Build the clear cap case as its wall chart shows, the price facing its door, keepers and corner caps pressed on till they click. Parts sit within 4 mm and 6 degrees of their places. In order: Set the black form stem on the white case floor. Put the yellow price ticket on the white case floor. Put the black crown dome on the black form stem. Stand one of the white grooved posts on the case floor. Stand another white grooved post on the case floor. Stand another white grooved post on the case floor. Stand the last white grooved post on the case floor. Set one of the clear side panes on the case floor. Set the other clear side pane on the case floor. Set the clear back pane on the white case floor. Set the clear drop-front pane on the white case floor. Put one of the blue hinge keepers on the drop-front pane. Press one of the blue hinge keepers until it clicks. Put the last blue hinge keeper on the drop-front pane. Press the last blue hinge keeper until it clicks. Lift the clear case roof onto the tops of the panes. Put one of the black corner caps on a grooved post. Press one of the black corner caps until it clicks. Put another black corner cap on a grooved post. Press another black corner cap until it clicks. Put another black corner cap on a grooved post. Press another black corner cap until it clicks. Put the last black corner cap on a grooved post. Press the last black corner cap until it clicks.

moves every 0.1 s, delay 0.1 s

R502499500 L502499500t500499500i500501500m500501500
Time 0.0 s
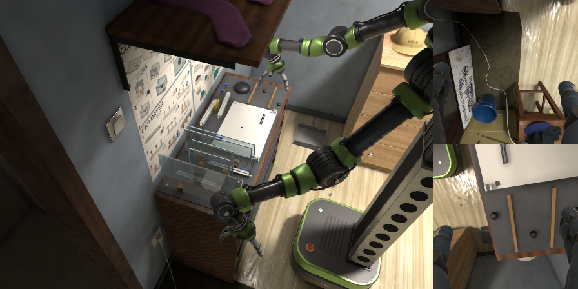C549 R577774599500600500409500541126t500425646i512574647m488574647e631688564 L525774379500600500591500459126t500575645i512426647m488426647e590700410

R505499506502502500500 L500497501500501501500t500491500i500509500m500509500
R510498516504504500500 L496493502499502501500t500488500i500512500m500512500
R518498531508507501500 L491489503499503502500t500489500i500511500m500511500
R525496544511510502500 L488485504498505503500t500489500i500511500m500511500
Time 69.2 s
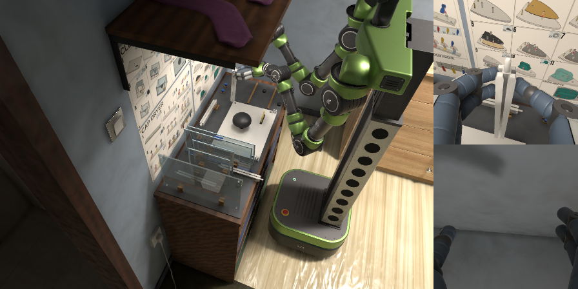C549 R555758692455527585487404523122t500429645i512569646m488569646e630781608 L528752597406528517519504598015t500516645i512484646m488483646e608784506

L506531520500509499500
L503522507
hold
hold
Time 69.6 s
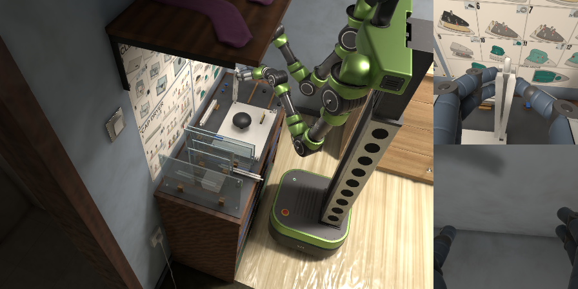C549 R555758692455527585487404523122t500429645i512569646m488569646e630781608 L530763607409529529532504595015t500516645i512484646m488483646e609785504

L500500499501501500500
hold
hold
L501499498500500500500
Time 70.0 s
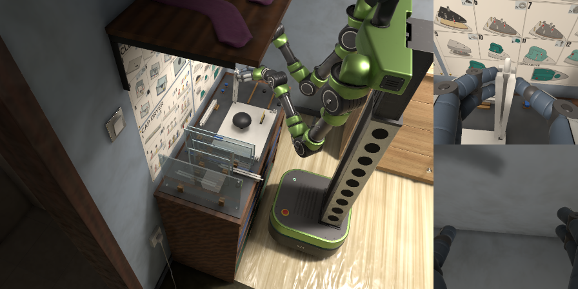C549 R555758692455527585487404523122t500429645i512569646m488569646e630781608 L530763607409529530533503594015t500516645i512484646m488483646e609785504

L501500499
L501501500
L502502501
L502502501
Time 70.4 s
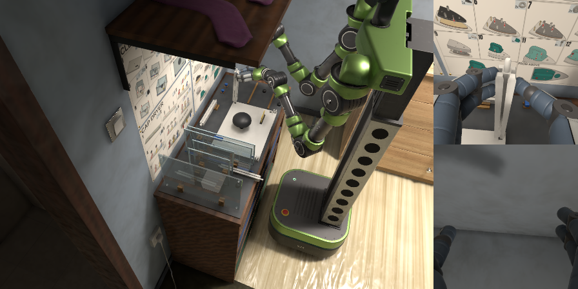C549 R555758692455527585487404523122t500429645i512569646m488569646e630781608 L530763607409529530533503594015t500516645i512484646m488483646e609785504

L502503501
L502504500
L502505499
L501506499
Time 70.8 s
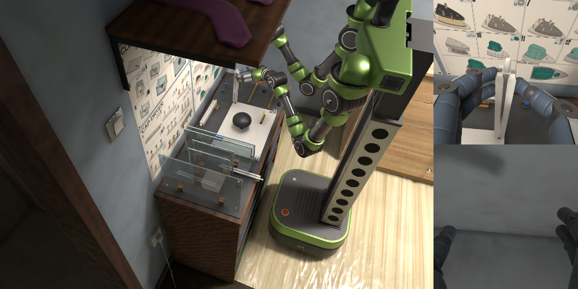C549 R555758692455527585487404523122t500429645i512569646m488569646e630781608 L531765608409529530533503594015t500516645i512484646m488483646e609785504

L501507499
L501507499
L501507499
L501506499
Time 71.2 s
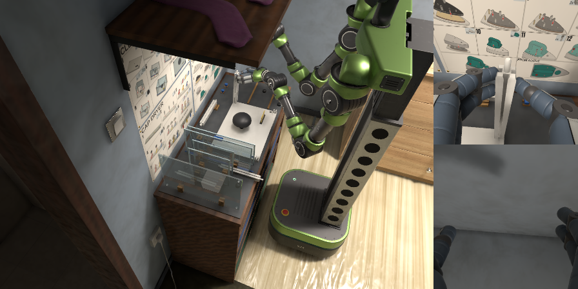C549 R555758692455527585487404523122t500429645i512569646m488569646e630781608 L531767608409529530533503594015t500516645i512484646m488483646e609785503

L500505499
hold
L500501498
hold
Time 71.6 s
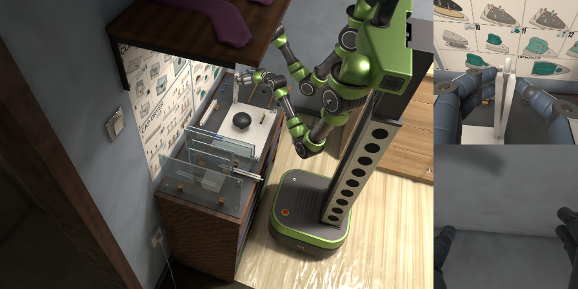C549 R555758692455527585487404523122t500429645i512569646m488569646e630781608 L531769608409529530533503594015t500516645i512484646m488483646e610785502

hold
L501500496
L500500495t500482492i500515494m500515494
L500500495t500494498i500505498m500505498
Lt500501500i500499500m500499500
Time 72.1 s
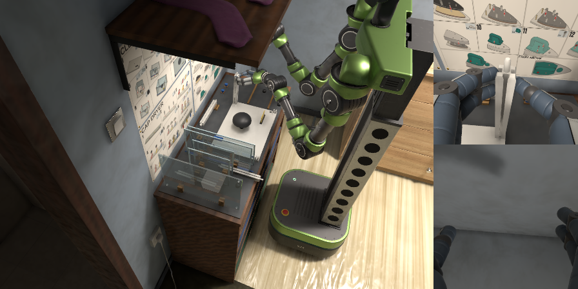C549 R555758692455527585487404523122t500429645i512569646m488569646e630781608 L531769607409529530533503594016t500516645i512484646m488483646e610786502

Lt500502500i500498500m500498500
L501499498t500503500i500497500m500497500
Lt500504500i500496500m500496500
Lt500509500i500492500m500492500
